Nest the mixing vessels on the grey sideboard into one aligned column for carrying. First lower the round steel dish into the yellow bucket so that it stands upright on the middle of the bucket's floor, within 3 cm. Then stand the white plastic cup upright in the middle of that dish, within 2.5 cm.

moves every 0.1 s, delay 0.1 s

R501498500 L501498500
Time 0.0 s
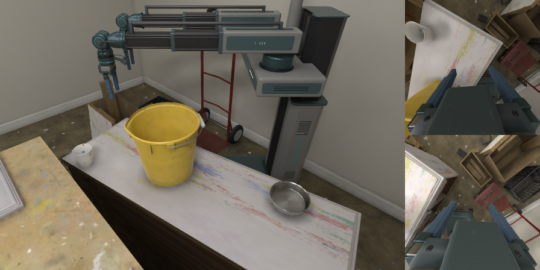C538 R395641597500600500501500600080e420578596 L394641510500600500500500600080e420578511

R501495500 L501495500
R501488500e499490500 L501488500e499490500
R501479500e499483500 L501479500e499483500
R501473500e499478500 L501473500e499478500
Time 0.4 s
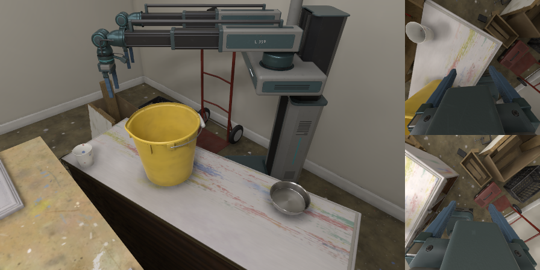C538 R395638597500600500501500600080e420576596 L394638510500600500500500600080e420576511

R501472500e499477500 L501472500e499477500
R501475500e499478500 L501475500e499478500
R501481500e499483500 L501481500e499483500
R501490500 L501490500
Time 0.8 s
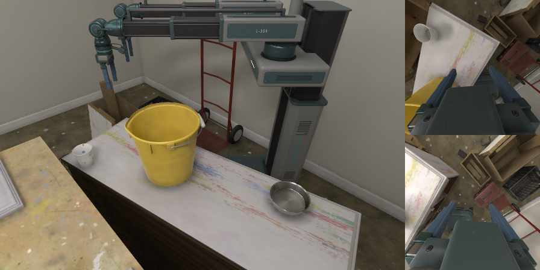C538 R395628597500600500501500600080e420566596 L394628510500600500500500600080e420566511

hold
hold
hold
hold
L511498493500499500460
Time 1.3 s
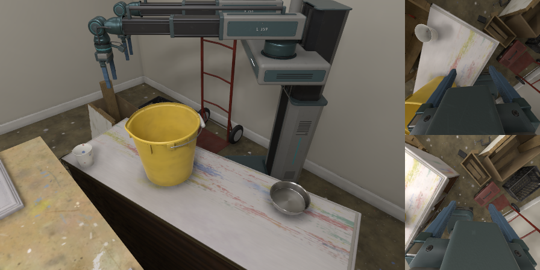C538 R395627597500600500501500600080e420564596 L394627510500600500500500600080e420564511

L522498484500497500500
L536498475500496500500
L544498469500495500500
L548498466500494500500
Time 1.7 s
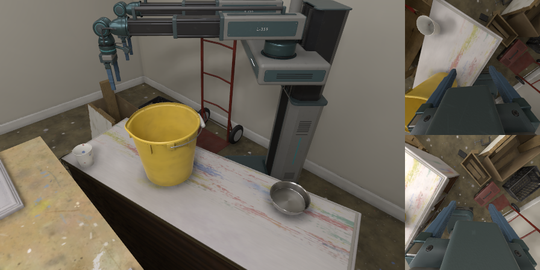C538 R395627597500600500501500600080e420564596 L402627504501600500496500600079e428564506

L549498466500494500500
L549498466500494500500
L548498466500494500500
L548498466499493500500
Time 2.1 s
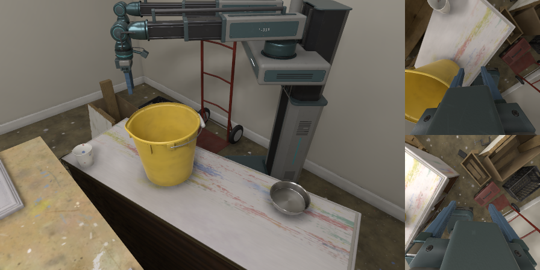C538 R395627597500600500501500600080e420564596 L423627489500600500487500599040e449564493

L548498466499493500500
L549498467500493500500
L549498467500493499500
L549499467500493499500
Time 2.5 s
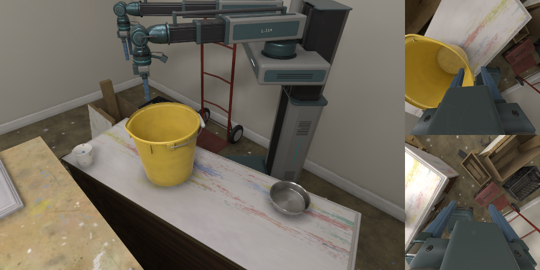C538 R395627597500600500501500600080e420564596 L444627475499600500477500597040e469564482

L549499467499493500500
L549499467499493500500
L549499467500493500500
L549499468500492500500
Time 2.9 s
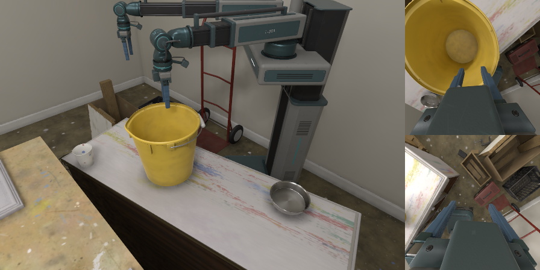C538 R395627597500600500501500600080e420564596 L465627460500600500467500594040e489564471

L549499468499492499500
L550499468499492499500
L550499468500491500500
L550499469500491500500
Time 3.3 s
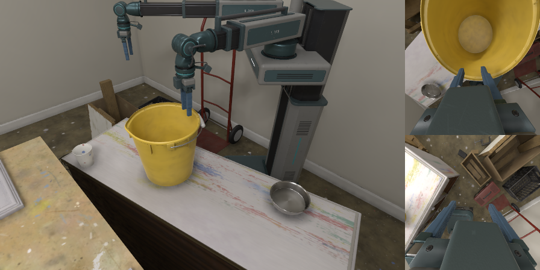C538 R395627597500600500501500600080e420564596 L486627446500600500456500590040e507564461

L550499469499491499500
L550499469499490499500
L551499470499490500500
L551499470499489500500
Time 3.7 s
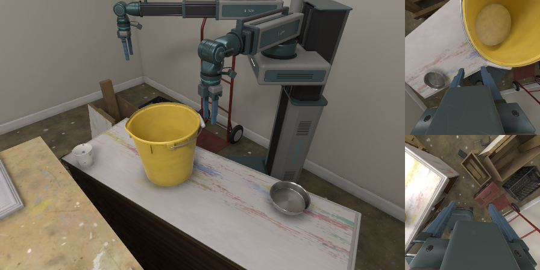C538 R395627597500600500501500600080e420564596 L507627433500600501444499583040e525564451

L551499471499488499500
L552499471500488499500
L552499472500487499500
L553499474499485499500
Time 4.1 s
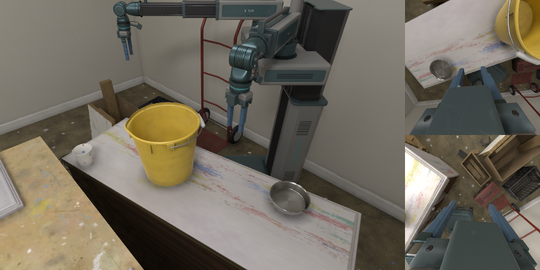C538 R395627597500600500501500600080e420564596 L529627420499600501430499572040e542564442

L553499476499484499500
L551499479500482500500
L547499483500482500500
L538499490499484499500
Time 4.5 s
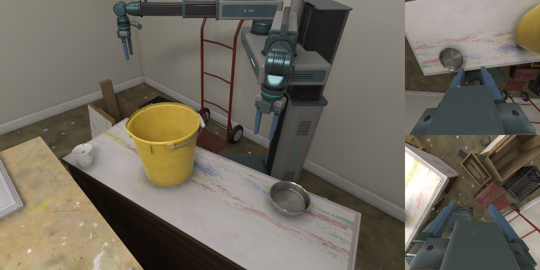C538 R395627597500600500501500600080e420564596 L552627410499600501415499553040e559564434

L527499496499486499500
L515499499500491499500
L507499500500496499500
L503499500
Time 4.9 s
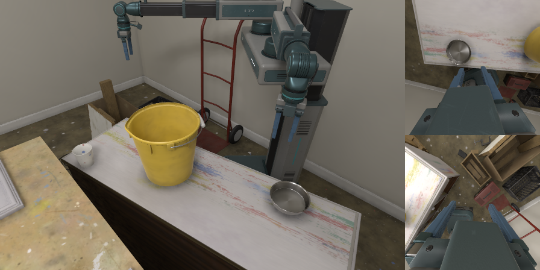C538 R395627597500600500501500600080e420564596 L564627407499600500406499535040e568564432

hold
hold
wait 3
R501501500 L501501501
R501506500e500507500 L501506501e500507500
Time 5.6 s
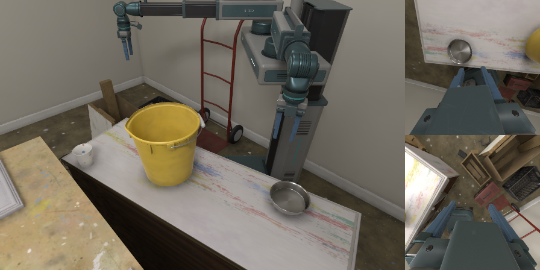C538 R395627597500600500501500600080e420564596 L564627407500600500406500534040e568564432

R501511501e500512500 L501511500e500512500
R501516501e500517500 L500516500e500517499
R501520501e500520500 L500520501e500520500
R500524500e500522500 L501524501e500522500
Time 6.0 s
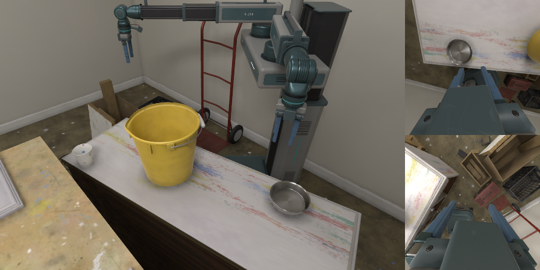C538 R395632597500600500501500600080e420569596 L564632407500600500406500534040e568569432

R500528500e500522500 L501528501e501522500
R501527501e500522500 L501527500e500522500
R501528501e501522500 L501528500e500522500
R501527501e500522500 L501527501e500522500
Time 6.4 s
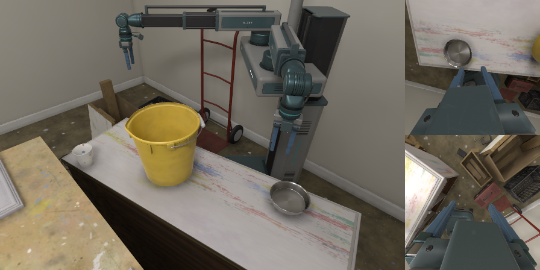C538 R395642597500600500501500600080e420579596 L564642407500600500406500534040e568579432

R501527500e500522500 L501527501e500522500
R501528500e500522500 L501528501e500522500
R501528500e500522500 L501528500e500522499
R501528501e500522500 L500528500e500522499
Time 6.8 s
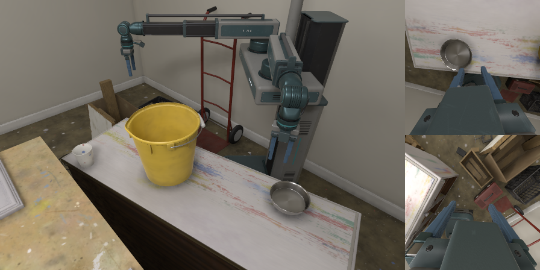C538 R395652597500600500501500600080e420589596 L565652407500600500406500534040e568589432

R501527501e500522500 L500527500e500522500
R500527501e500522500 L501527501e500522500
R500528501e500522500 L501528501e501522500
R501527501e500522500 L501527501e500522500
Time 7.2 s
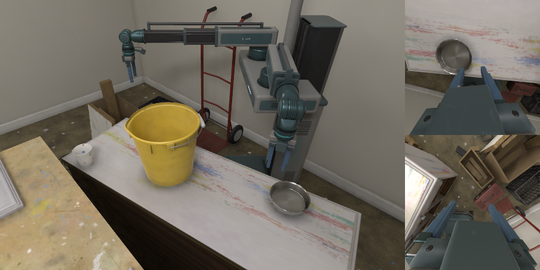C538 R395662597500600500501500600080e420599596 L564662407500600500406500534040e568599432

R501528500e501522500 L501528500e500522500
R501527500e500522500 L501527500e500522500
R501528500e500522500 L500528500e500522500
R501527501e500522500 L500527501e500522500
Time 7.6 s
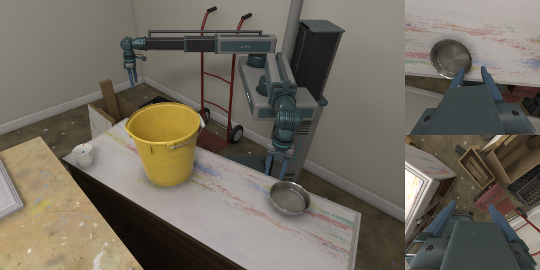C538 R395672597500600500501500600080e420609596 L565672407500600500406500534040e568609432

R500527501e500522500 L501527501e500522500
R500526501e500522500 L501526501e501522500
R501522500e500522500 L501522500e500522500
R501517500e501518500 L500517500e500518500
